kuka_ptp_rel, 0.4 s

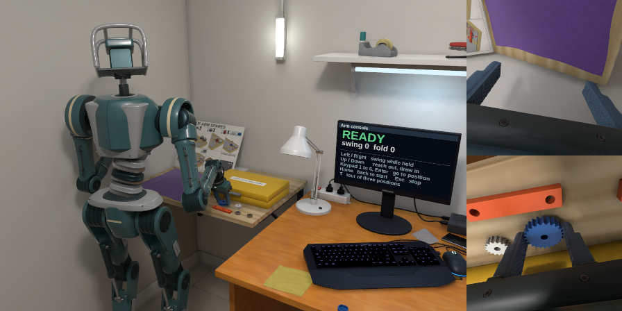R joints -26 16 3 126 8 -81 23, 303 -302 24, 33 -9 -94, 28 96 1, 48. L joints -2 4 -4 129 7 -92 69, 428 196 146, 56 -11 -82, -71 45 -54, 110. Torso joints 469. Base. Camera -1352 -874 813, 91 28 -31, 29 -96 -2

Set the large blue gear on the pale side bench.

R: PTP_REL {A1 -0.16, A2 -0.28, A3 -0.36, A4 -1.52, A5 -0.43, A6 1.68, A7 -0.05}
R: GRIP(36.9)
L: PTP_REL {A1 0.05, A2 -0.02, A3 -0.04, A4 -0.03, A5 -0.04, A6 -0.04, A7 0.02}
